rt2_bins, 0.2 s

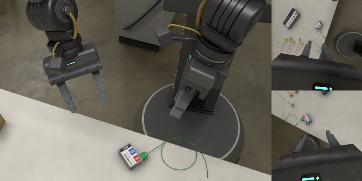R 449 -306 130, 34 31 -89, 47 -87 -13, 61. L 467 -107 197, 25 -27 -93, -95 11 -28, 35. Camera 812 -133 695, -59 -10 -80, -18 98 0

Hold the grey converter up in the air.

0 127 136 119 131 118 136 123 130 121 120 115 131 154 188
